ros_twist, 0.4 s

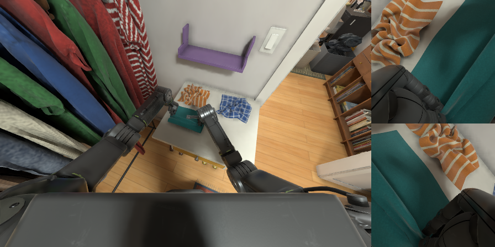R 537 -69 857, -16 2 -99, 98 -14 -17, 0, tips 13 30 105, 17 42 105, 3 39 106, -11 39 102, -24 41 92. L 602 99 859, -25 18 -95, -77 56 31, 0, tips 12 -33 106, 18 -43 106, 4 -43 106, -10 -39 103, -23 -40 92. Base. Head 0 57. Camera 124 28 1496, 54 -1 -84, 0 -100 2

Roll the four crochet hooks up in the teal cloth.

right_twist: {linear: {x: 0.018, y: -0.006, z: 0.000}, angular: {x: 0.02, y: 0.02, z: 0.00}}
right_gripper: {position: 0.024}
right_thumb: {thumb_x: -0.002, thumb_y: -0.044, thumb_z: 0.007}
right_index: {index_x: 0.001, index_y: 0.051, index_z: 0.006}
right_middle: {middle_x: -0.001, middle_y: 0.038, middle_z: 0.001}
right_ring: {ring_x: 0.000, ring_y: 0.030, ring_z: -0.002}
right_little: {little_x: 0.001, little_y: 0.029, little_z: -0.001}
left_twist: {linear: {x: 0.019, y: -0.007, z: 0.001}, angular: {x: 0.00, y: 0.00, z: 0.00}}
left_gripper: {position: 0.024}
left_thumb: {thumb_x: -0.001, thumb_y: 0.053, thumb_z: 0.007}
left_index: {index_x: 0.000, index_y: -0.046, index_z: 0.004}
left_middle: {middle_x: 0.000, middle_y: -0.034, middle_z: 0.001}
left_ring: {ring_x: 0.002, ring_y: -0.028, ring_z: -0.002}
left_little: {little_x: 0.002, little_y: -0.032, little_z: -0.001}
cmd_vel: {linear: {x: 0.000, y: 0.000}, angular: {z: 0.000}}
head: {pan: 0.00, tilt: 0.00}
